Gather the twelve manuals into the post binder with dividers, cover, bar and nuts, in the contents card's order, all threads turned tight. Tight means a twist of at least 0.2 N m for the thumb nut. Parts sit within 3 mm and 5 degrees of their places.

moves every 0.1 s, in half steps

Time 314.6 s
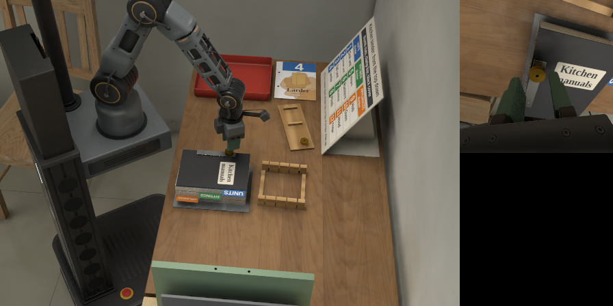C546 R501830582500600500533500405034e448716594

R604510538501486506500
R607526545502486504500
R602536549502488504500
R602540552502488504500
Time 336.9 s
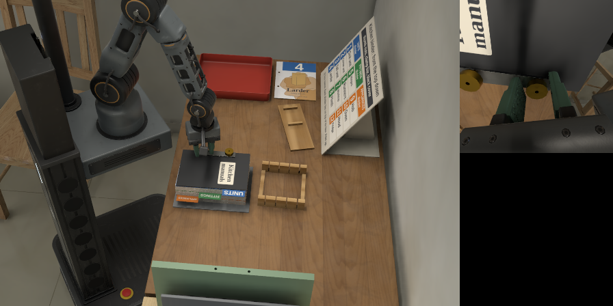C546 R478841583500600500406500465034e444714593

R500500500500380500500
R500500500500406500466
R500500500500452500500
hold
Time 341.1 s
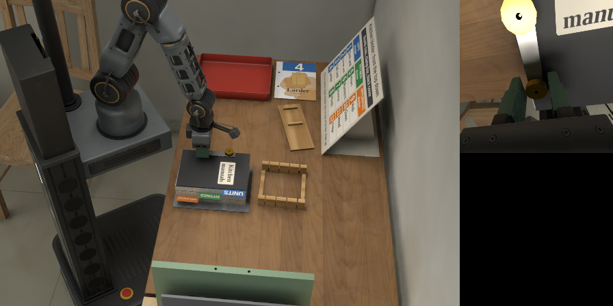C546 R478841582500600500493500400034e444714593

hold
R500500500500492500500
R500500500500452500500
R500500500500406500500
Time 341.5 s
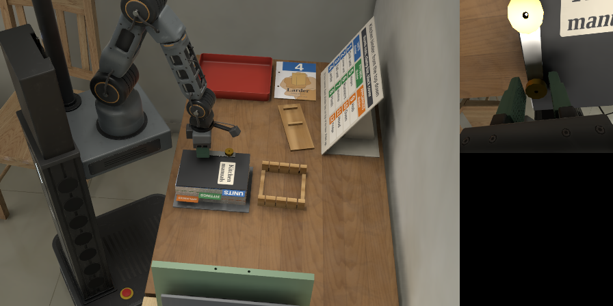C546 R478841582500600500508500400034e444714593

R500500500500384500500
R500500500500380500500
R500500500500380500500
R500500500500378500500
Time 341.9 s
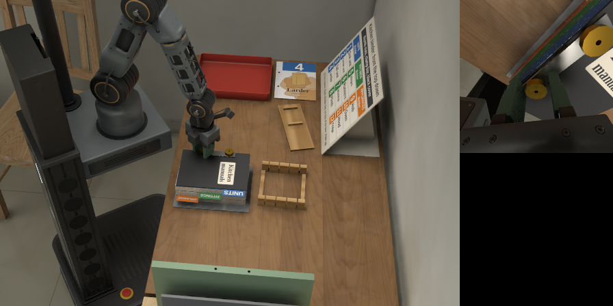C546 R478841582500600500581500441034e444714593

R500500500500378500500
R500500500502380501500
R500500500502380501500
R500500500500380500500
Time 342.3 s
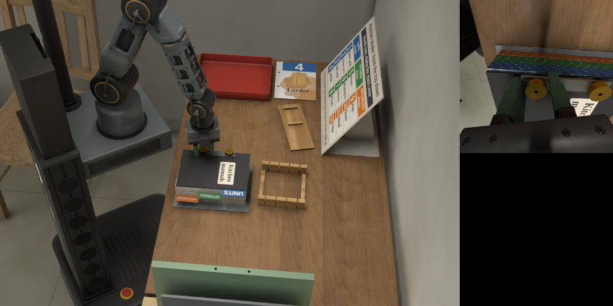C546 R478841582500600500596500527034e444714593

R500500500500380500500
R500500500500378500500
R500500500501380498500
R500500500501378498500
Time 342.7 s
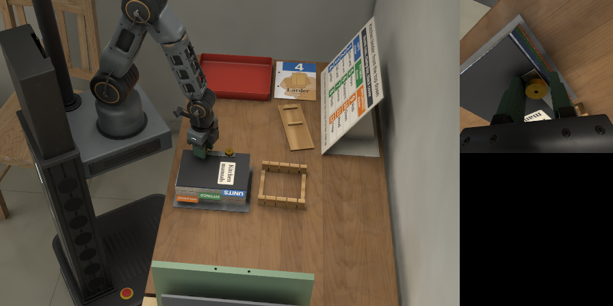C546 R478841582500600500539500592034e444714593

R500500500500380500500
R500500500500378500500
R500500500500380500500
R500500500500380500500
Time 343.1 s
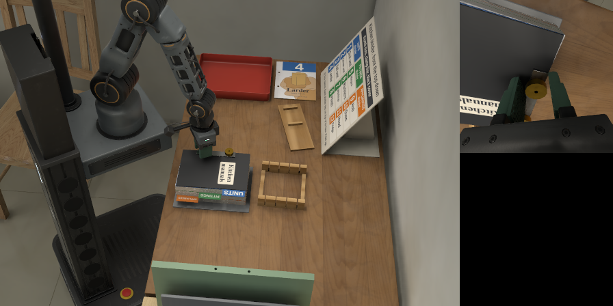C546 R478841582500600500454500589034e444714593

R500500500500378500500
R500500500500380500500
R500500500500380500500
R500500500500380500500
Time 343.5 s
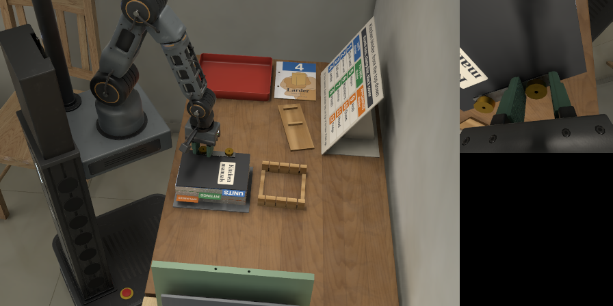C546 R478841582500600500402500520034e444714593

R500500500500378500500
R500500500501380498500
R500500500501378498500
R500500500500388500466
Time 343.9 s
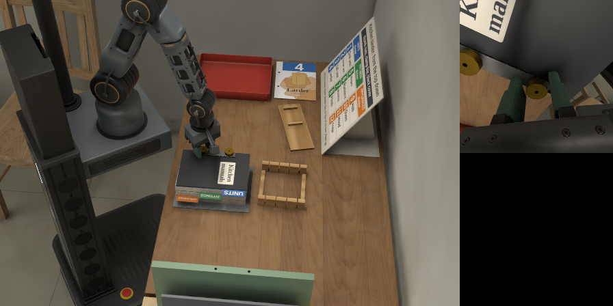C546 R478841582500600500423500436034e444714593

R500500500500428500500
R500500500500474500500
hold
hold
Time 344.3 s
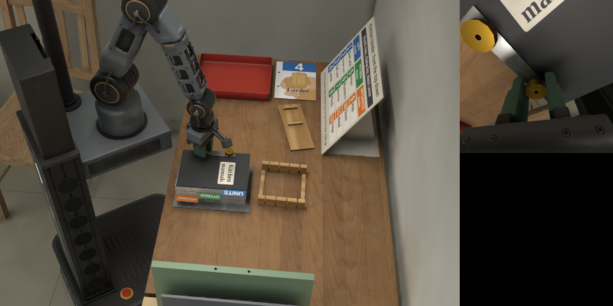C546 R478841582500600500447500415025e444714593

hold
R500500500500508500500
R500500500500550500500
R500500500500594500500
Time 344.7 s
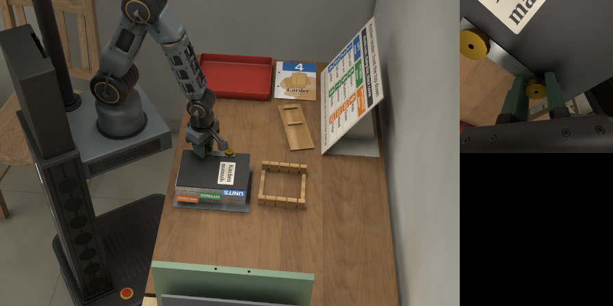C546 R478841582500600500428500430025e444714593

R500500500500616500500
R500500500500620500500
R500500500500622500500
R500498500499622502500
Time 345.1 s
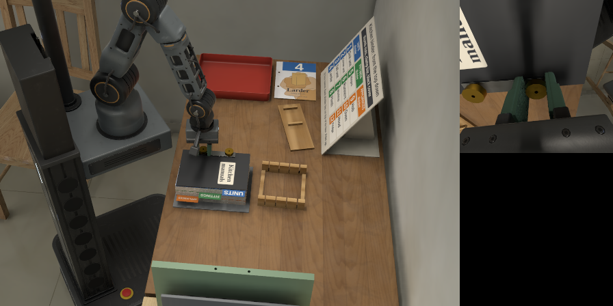C546 R478841582500600500401500512025e444714593

R500498500499620502500
R500498500500620500500
R500498500500620500500
R500498500500620500500
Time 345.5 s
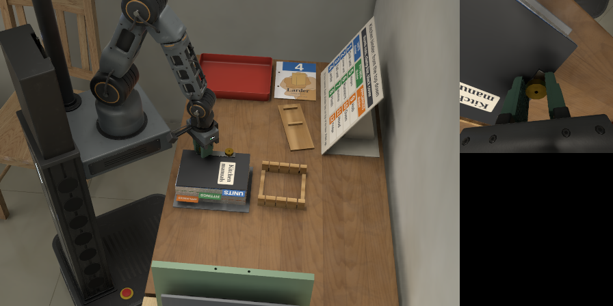C546 R478841582500600500447500585025e444714593

R500498500500620500500
R500498500500622500500
R500498500500620500500
R500498500500620500500
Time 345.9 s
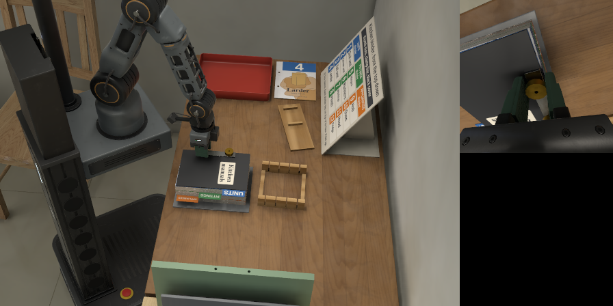C546 R478841582500600500532500595025e444714593

R500498500500622500500
R500498500500622500500
R500498500499622502500
R500498500499620502500
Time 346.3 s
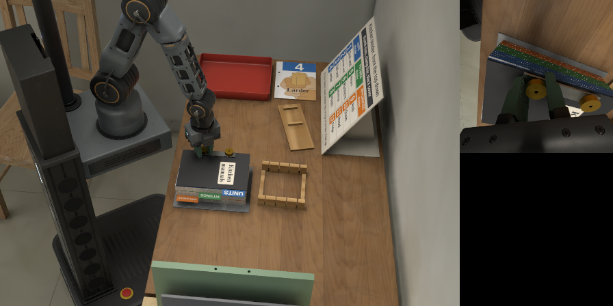C546 R478841582500600500594500534025e444714593

R500498500500620500500
R500498500500620500500
R500498500500622500500
R500498500500622500500
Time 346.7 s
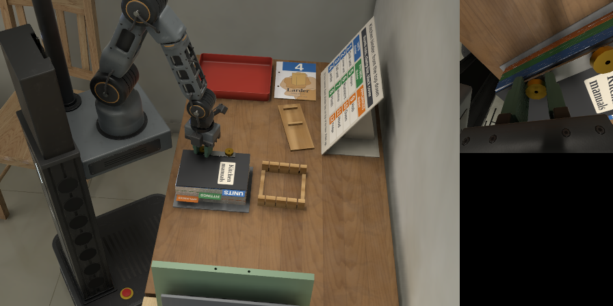C546 R478841582500600500586500448025e444714593

R500498500500620500500
R500498500500620500500
R500498500500620500500
R500498500500614500500
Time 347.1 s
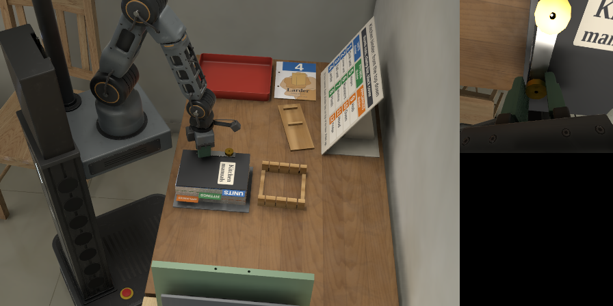C546 R478841582500600500514500401025e444714593

R500498500500570500500
R500498500500526500500
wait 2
R500498500500500500510
R500498500500500500509
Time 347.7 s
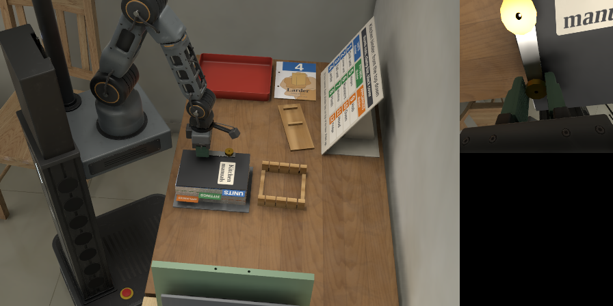C546 R478841582500600500493500400025e444714593

hold
hold
hold
hold
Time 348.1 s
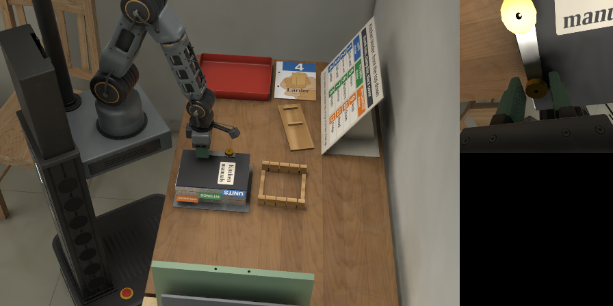C546 R478841582501600500493500400034e444714593

R500500500500492500500
R500500500500452500500
R500500500500408500500
R500500500500388500500
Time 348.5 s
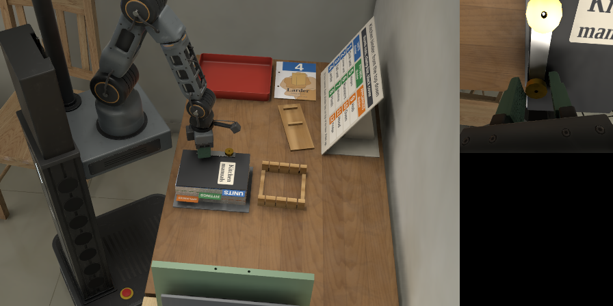C546 R478841582500600500527500404034e444714593

R500500500500382500500
R500500500500382500500
R500500500500384500500
R500500500500384500500
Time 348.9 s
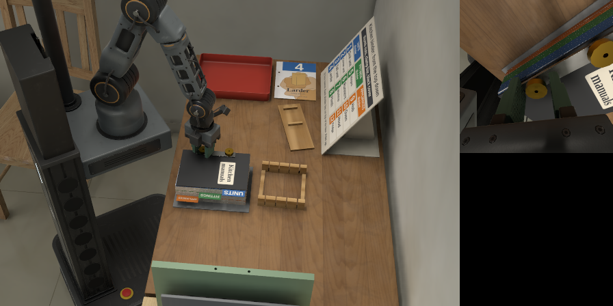C546 R478841582500600500591500458034e444714593

R500500500500384500500
R500500500500382500500
R500500500500382500500
R500500500502382501500
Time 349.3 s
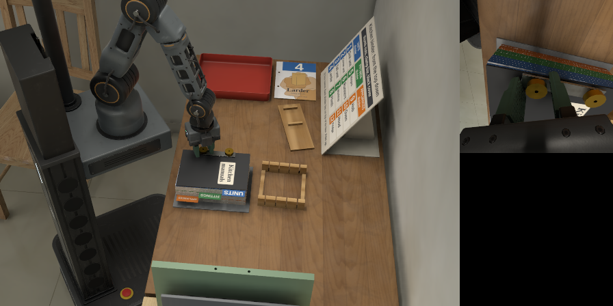C546 R478841582500600500591500542034e444714593

R500500500502384501500
R500500500500382500500
R500500500500384500500
R500500500500384500500
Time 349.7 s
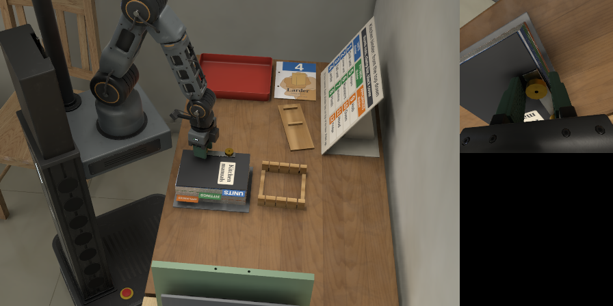C546 R478841582500600500526500597034e444714593

R500500500501384498500
R500500500501382498500
R500498500500382500500
R501500498500382500500
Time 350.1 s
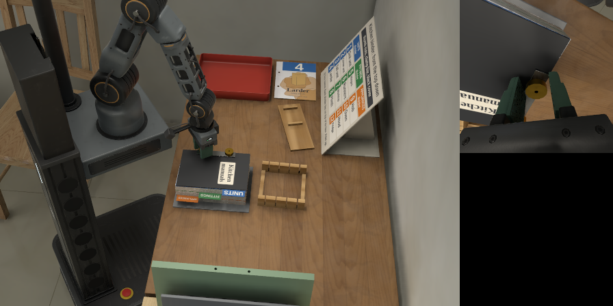C546 R478841582500600500444500583034e444714593

R500500500500382500500
R500500500500384500500
R500500500500382500500
R500500500500382500500
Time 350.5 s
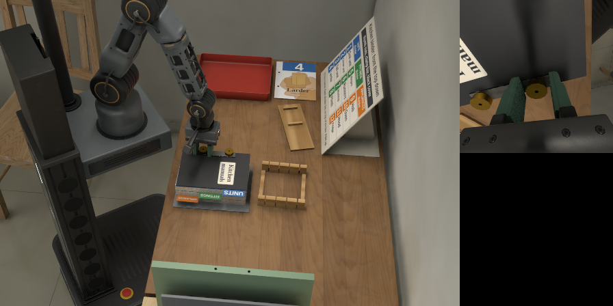C546 R478841582500600500401500510034e444714593

R500500500500384500500
R500500500501382498500
R500500500501390498466
R500500500500432500500
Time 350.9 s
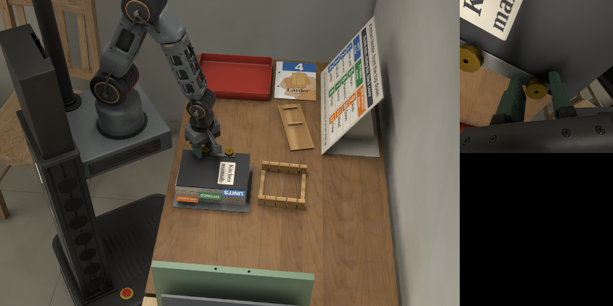C546 R478841582500600500426500433034e444714593

R500500500500474500500
hold
R500500500500500500500
hold
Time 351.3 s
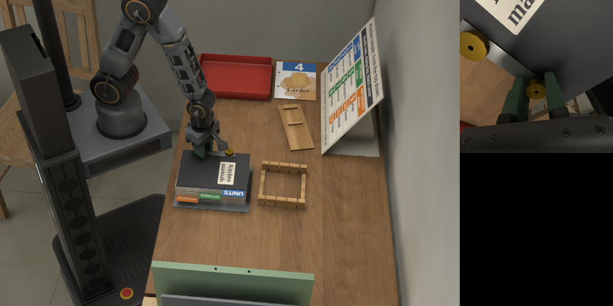C546 R478841582500600500434500425024e444714593

R500498500500508500500
R500498500500550500500
R500498500500594500500
R500498500499614502500
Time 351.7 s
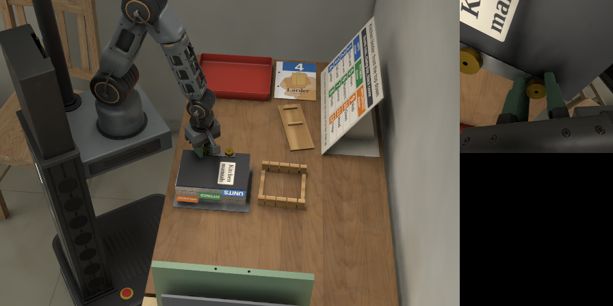C546 R478841582500600500412500452024e444714593

R500498500499620502500
R500498500499620502500
R500498500499618502500
R500498500499620502500
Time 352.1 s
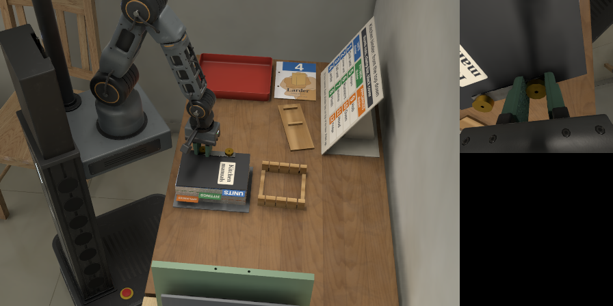C546 R478841582500600500407500537024e444714593

R500498500500620500500
R502498501500622500500
R502498501500618500500
R502498501500620500500
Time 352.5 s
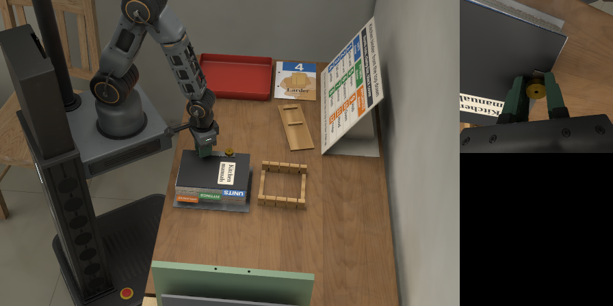C546 R478841582500600500469500595024e444714593

R502498501500622500500
R500498500500622500500
R500498500500622500500
R500498500500622500500
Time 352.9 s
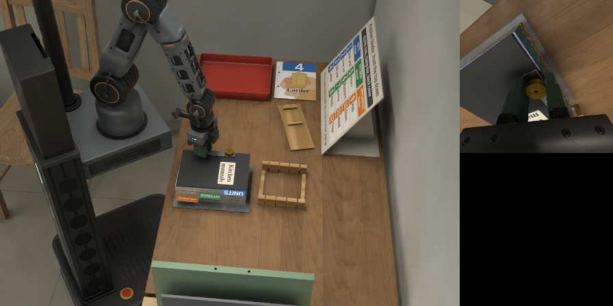C546 R478841582500600500553500585026e444714593

R500498500500622500500
R501500498500622500500
R500500500500622500500
R500500500500620500500
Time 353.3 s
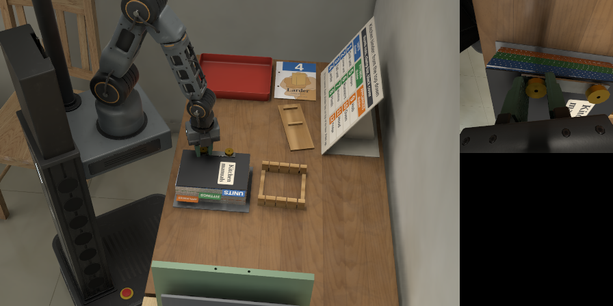C546 R478841582500600500599500512027e444714593

R502500501500624500500
R500500500500622500500
R500500500500612500500
R500500500500572500500
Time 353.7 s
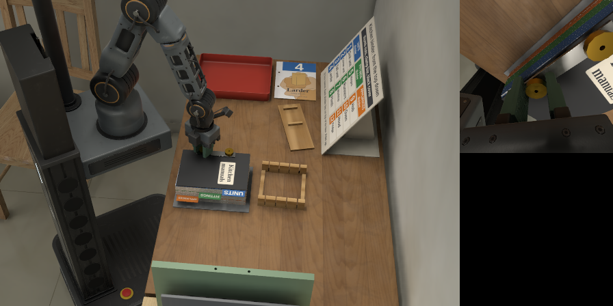C546 R478841582500600500574500432027e444714593

R500500500500528500500
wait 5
R500502500
hold
hold
R500502500500544500500
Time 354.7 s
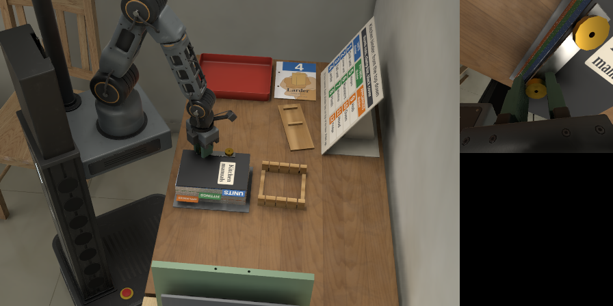C546 R478841582500600500565500424026e444714593

R500502500500580500500
R500502500500560500500
R500500500500522500500
hold
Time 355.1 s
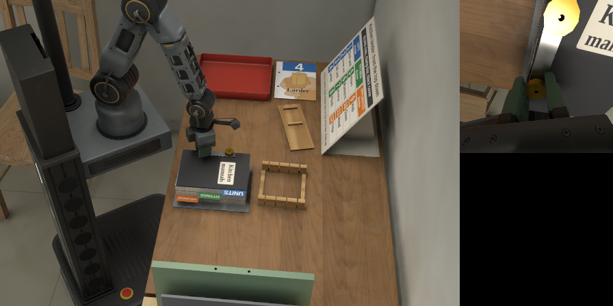C546 R478841582500600500532500405024e444714593

hold
R500500500500502500510
hold
hold
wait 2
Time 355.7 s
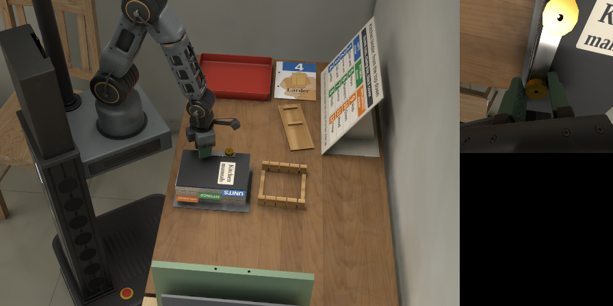C546 R478841582500600500531500405034e444714593

hold
R500498500
R500490500
R500476500
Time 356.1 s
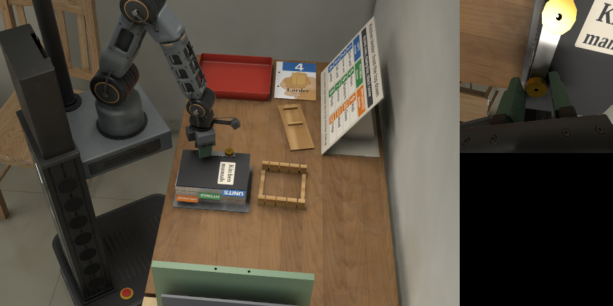C546 R478839582501600500531500405034e443713593

R500452500
R500432500
R500424500
R502426501
